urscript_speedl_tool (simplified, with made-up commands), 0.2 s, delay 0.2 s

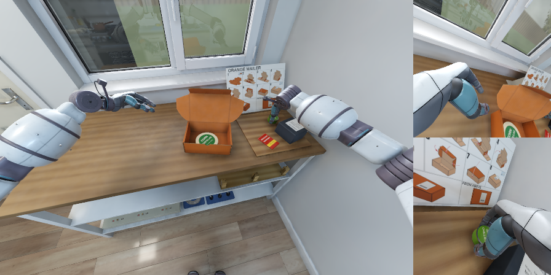R 423 575 685, 1 100 0, 48 0 87, 51, tips 21 23 153, 30 93 154, 6 95 155. L -279 416 580, 85 52 8, 20 -19 -96, 18, tips 21 -31 153, 23 -85 155, 8 -54 93. Base. Head 0 48. Camera 621, 0 74 67, 100 0 0

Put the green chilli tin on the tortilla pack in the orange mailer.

right: speedl(in_tool([0.000, -0.003, -0.147, 0.00, 0.00, 0.00]), a=5)
right: rq_move(178)
right: set_thumb([0.000, 0.000, 0.000])
right: set_index([0.000, 0.000, 0.000])
right: set_middle([0.000, 0.000, 0.000])
left: speedl(in_tool([0.000, 0.000, 0.000, 0.00, 0.00, 0.00]), a=5)
left: rq_move(216)
left: set_thumb([0.000, 0.000, 0.000])
left: set_index([0.000, 0.000, 0.000])
left: set_middle([0.000, 0.000, 0.000])
set_base([0.000, 0.000, 0.00])
set_head([0.00, 0.00])
